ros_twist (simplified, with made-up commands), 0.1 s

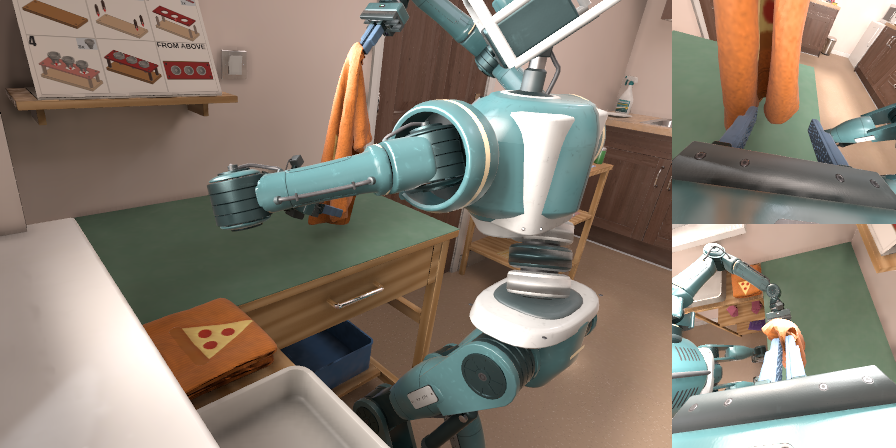R 469 8 496, -3 65 -76, 100 5 0, 7. L 425 129 116, 3 -92 -40, -100 -3 -1, 72. Base. Camera -373 796 516, 69 -61 -39, -64 -77 7

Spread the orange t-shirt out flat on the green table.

right_twist: {linear: {x: 0.000, y: 0.000, z: 0.000}, angular: {x: 0.00, y: 0.00, z: 0.00}}
right_gripper: {position: 0.007}
left_twist: {linear: {x: 0.003, y: -0.077, z: -0.003}, angular: {x: 0.00, y: 0.00, z: 0.00}}
left_gripper: {position: 0.072}
cmd_vel: {linear: {x: 0.000, y: 0.000}, angular: {z: 0.00}}
